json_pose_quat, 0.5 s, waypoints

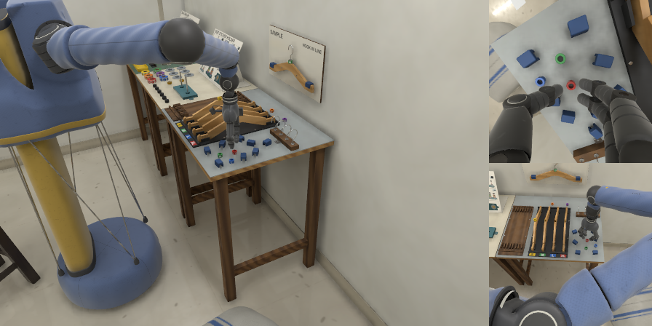R 630 -384 883, -1 0 -100, 47 88 0, 26, tips 0 -25 176, 15 24 178, -15 24 179. Base. Camera 151 -1672 1651, 32 78 -54, 91 -40 -4
{"arm": {"position": [0.630, -0.384, 0.883], "rotation": [0.004, -0.243, -0.970, 0.001], "gripper": 0.026, "thumb": [0.000, -0.025, 0.176], "index": [0.015, 0.024, 0.178], "middle": [-0.015, 0.024, 0.179]}, "base": [0.000, 0.000, 0.000]}

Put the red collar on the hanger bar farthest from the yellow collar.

{"arm": {"position": [0.635, -0.388, 0.842], "rotation": [0.001, -0.244, -0.970, 0.001], "index": [0.015, 0.023, 0.178]}}
